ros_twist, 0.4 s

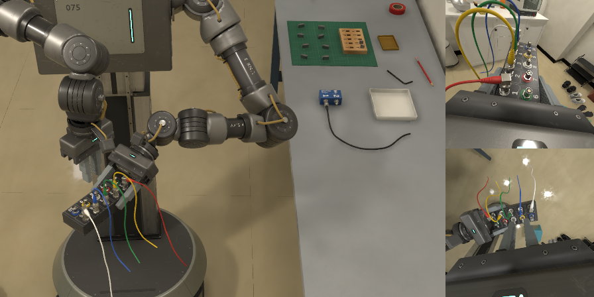R 579 -6 357, 0 0 -100, 74 -67 0, 18. L 519 17 228, 68 -62 -40, -67 -74 0, 70. Camera 1764 173 1424, -76 7 -65, 8 100 1

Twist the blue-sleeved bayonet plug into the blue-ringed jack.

right_twist: {linear: {x: -0.001, y: -0.002, z: -0.022}, angular: {x: 0.00, y: 0.00, z: 0.00}}
right_gripper: {position: 0.018}
left_twist: {linear: {x: 0.000, y: 0.000, z: 0.000}, angular: {x: 0.00, y: 0.00, z: 0.00}}
left_gripper: {position: 0.060}
